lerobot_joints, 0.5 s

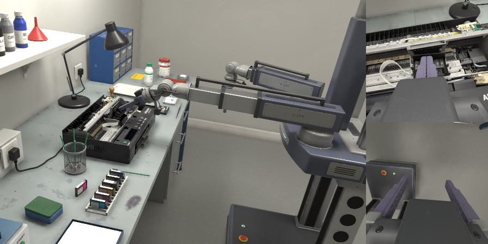R joints 26 2 8 0 -90 -26, 419 -350 835, 0 0 -100, 0 -100 0, 80. L joints -2 126 112 4 -35 -5, 882 123 937, 82 -8 -57, -9 -100 0, 0. Torso joints 584. Camera 452 1423 1536, 10 -90 -43, -98 -16 11
{"right_j1.pos": 26.0, "right_j2.pos": 2.1, "right_j3.pos": 7.6, "right_j4.pos": 0.0, "right_j5.pos": -90.0, "right_j6.pos": -26.0, "right_grip.pos": 100, "left_j1.pos": -2.5, "left_j2.pos": 126.0, "left_j3.pos": 111.6, "left_j4.pos": 4.5, "left_j5.pos": -34.8, "left_j6.pos": -5.1, "left_grip.pos": 0, "t1.pos": 583.8}

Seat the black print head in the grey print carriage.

{"right_j1.pos": 26.0, "right_j2.pos": 2.2, "right_j3.pos": 7.7, "right_j4.pos": 0.0, "right_j5.pos": -90.0, "right_j6.pos": -26.0, "right_grip.pos": 100, "left_j1.pos": -2.4, "left_j2.pos": 130.7, "left_j3.pos": 116.4, "left_j4.pos": 4.4, "left_j5.pos": -36.4, "left_j6.pos": -5.0, "left_grip.pos": 0, "t1.pos": 583.8}
